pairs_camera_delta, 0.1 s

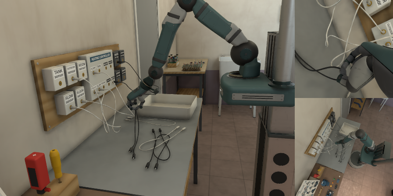R -63 64 1253, 3 85 52, -99 8 -7, 0, tips 18 40 107, 19 53 108, 6 45 63. Base. Camera 566, -5 -96 -28

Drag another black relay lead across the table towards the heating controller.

position x=+8 y=+36 z=+40 rotation rx=+0.2 ry=+2.9 rz=+0.8 thumb thumb_x=+1 thumb_y=+8 thumb_z=-4 index index_x=+1 index_y=-7 index_z=-4 middle middle_x=+0 middle_y=+0 middle_z=+0 | base forward=+0 left=+0 turn_left=+0.0
